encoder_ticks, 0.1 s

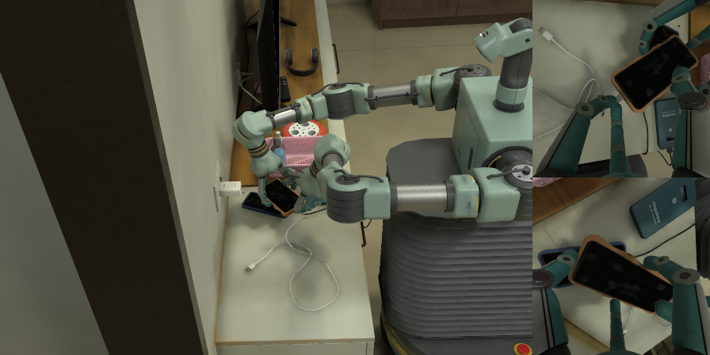R joints 76 17 -73 45 129 -130 -51, 584 -189 80, -30 6 -95, -53 82 22, 98, tips 0 -73 146, 42 20 148, -49 16 147. L joints 91 4 -105 96 -140 81 17, 522 -94 106, 39 -15 -91, 43 -84 33, 60, tips 0 85 146, 6 -13 149, -7 -13 148. Torso joints 25. Base. Camera 507 1217 1280, 6 -77 -63, -100 -2 -7
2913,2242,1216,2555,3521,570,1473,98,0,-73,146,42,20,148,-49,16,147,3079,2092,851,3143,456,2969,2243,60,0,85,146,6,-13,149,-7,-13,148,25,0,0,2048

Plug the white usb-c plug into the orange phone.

2913,2238,1221,2559,3543,569,1471,84,0,-58,148,23,17,144,-24,17,144,3076,2106,852,3167,434,2959,2259,50,0,84,146,-10,3,137,2,3,141,25,0,0,2048
